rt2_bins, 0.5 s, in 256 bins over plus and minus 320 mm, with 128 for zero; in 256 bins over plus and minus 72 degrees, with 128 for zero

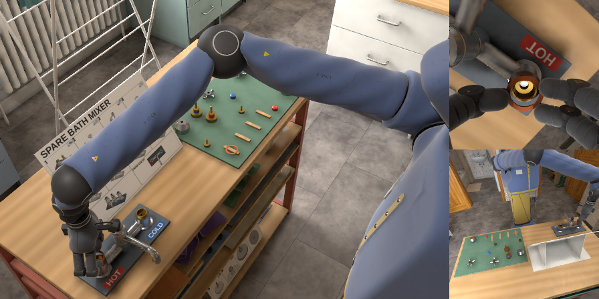R 780 317 81, -1 0 -100, -47 88 0, 27, tips 0 -27 158, 15 24 160, -15 22 159. Base. Camera 175 694 1192, 33 -58 -74, -88 -48 -1

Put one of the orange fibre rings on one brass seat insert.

0 128 127 128 128 128 128 233 128 128 128 128 128 128 128 128 128 128 128 128
